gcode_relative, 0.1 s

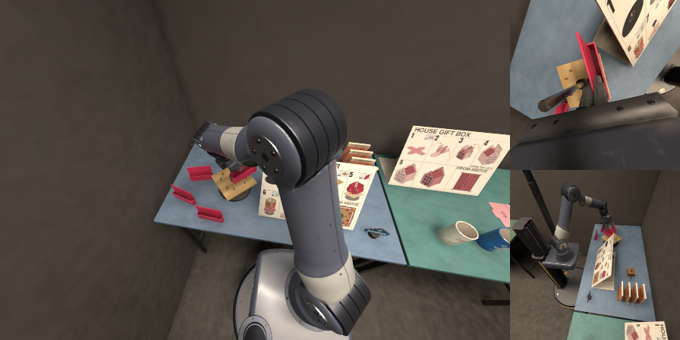R 424 300 224, 27 -26 -93, -71 -71 -1, 2. Base. Head 10 53. Camera 14 167 772, 60 10 -80, 17 -99 0

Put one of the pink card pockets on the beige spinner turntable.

G91 G1 X-5.4 Y2.7 Z-13.8 A0.0 B0.0 C0.0 S0.4
